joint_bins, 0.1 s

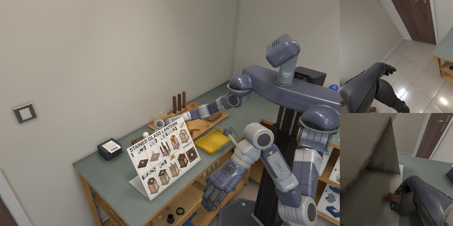R joints 72 52 -76 55 97 -60 -34, 516 -390 21, -8 47 -88, 99 15 0, 7, tips 15 30 124, 15 61 125, 7 43 68, -10 41 60, -21 41 54. L joints 28 70 -31 98 36 -116 25, 535 210 362, 0 0 -100, -100 0 0, 96, tips 15 12 123, 21 -106 124, 4 -106 125, -13 -107 122, -28 -104 102. Torso joints 574. Base. Camera 882 589 963, -38 -78 -49, -89 46 -4

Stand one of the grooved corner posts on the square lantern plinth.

127 129 131 126 132 123 128 0 128 128 128 128 128 128 128 128 128 128 128 128 128 128 128 128 128 128 128 128 128 128 255 128 128 128 128 128 128 128 128 128 128 128 128 128 128 128 128 128 128 128
